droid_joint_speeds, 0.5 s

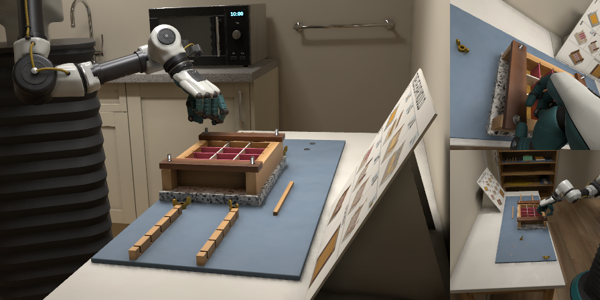R joints -9 29 113 -3 -83 60, 375 -424 106, 0 0 -100, 64 -77 0, 15, tips 18 26 106, 18 68 108, 6 43 73, -10 40 64, -22 40 58. Torso joints 454. Base. Camera 83 -1760 387, 23 94 -24, 97 -25 -4

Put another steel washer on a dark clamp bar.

[0.67, -0.41, -0.31, -0.14, -0.14, -0.68, 0.85, 0.000, 0.000, 0.000, 0.000, 0.000, 0.000, 0.000, -0.001, 0.003, 0.000, 0.000, 0.000, 0.002, -0.001, 0.003, 0.000, 0.000, 0.000, 0.000]
